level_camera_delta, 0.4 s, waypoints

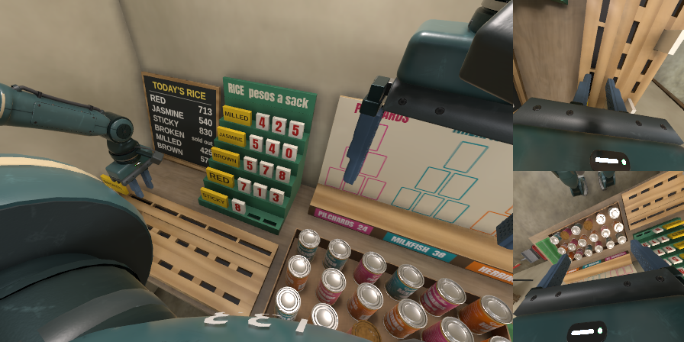R 144 152 133, 0 100 0, -83 0 56, 110. L -326 502 464, 0 100 1, -42 1 -91, 28. Base. Head 34 43. Camera 623, 0 68 73, 100 0 0

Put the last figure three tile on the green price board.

R500500500 L389515500500500500500 B500500500 E500500
